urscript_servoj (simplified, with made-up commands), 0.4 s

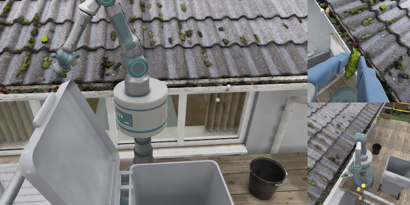R joints 32 14 133 -75 52 -61, 286 -382 1174, -26 -73 -63, -96 13 25, 27. Torso joints 312. Camera 942 934 1775, -64 -56 -52, -66 75 -1
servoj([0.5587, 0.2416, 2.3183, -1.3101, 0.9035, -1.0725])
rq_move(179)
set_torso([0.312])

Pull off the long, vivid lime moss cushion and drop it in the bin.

servoj([0.1754, 0.1946, 2.3844, -1.1415, 0.9930, -1.0984])
rq_move(207)
